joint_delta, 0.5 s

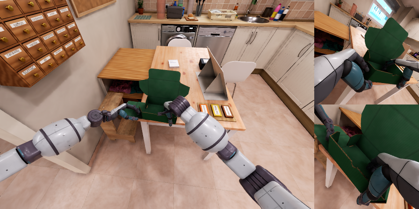R joints 52 25 -45 107 16 -80 35, 687 -40 765, -3 -5 -100, 98 22 -4, 102, tips 22 -3 153, 30 119 155, 6 118 154. L joints 46 56 -47 97 120 -20 1, 667 178 790, -4 -88 -46, -100 5 0, 34, tips 21 -30 153, 29 -83 154, 5 -86 155. Torso joints 466. Base. Head 4 48. Camera 199 6 1425, 67 5 -74, 7 -100 0

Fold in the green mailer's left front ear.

R505494498480522493489504t499500500i500500500m501507502 L563455439478459495532502t500501500i501496500m500499500 B500500500 E500500
